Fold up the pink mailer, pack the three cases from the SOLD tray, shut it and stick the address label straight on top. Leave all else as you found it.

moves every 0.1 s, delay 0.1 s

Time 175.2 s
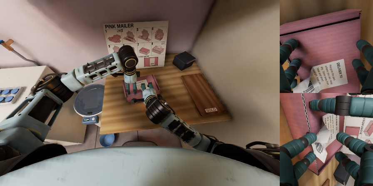C558 R511612320487559580491419558029t518478631i519523631m481523631r481475632e577616245 L490616333499599512496488599090t518554631i519448631m481448632r481554631e422574295 E500558

Rr500508498
Rr500509498
R501501497501497500500t501499500 Lm500501500
R503502493502492501500 Li500498500
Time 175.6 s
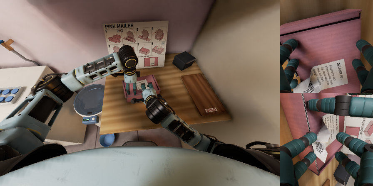C558 R511612320487559580491419558029t518478631i519523631m481523631r481475632e577616245 L490616333499599512496488599090t518554631i519448631m481444631r481554631e422574295 E500558

R504505489504491501500t501498500r500509497
R505507487506493501500t500497500 Li500498500
R503507489506496501500 Li500498500
R502504492t499495500r500506498 Li500498500
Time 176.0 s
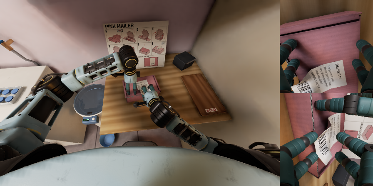C558 R512614318480555581487417554027t520480631i519523631m481523631r481479630e584615242 L490616332499599511496488599091t518554631i519446631m481445631r481554631e422574295 E500558

Rt499495501r500505499
R501501497t499494501r500504499
Rt499495501
Rt499496500r500502499
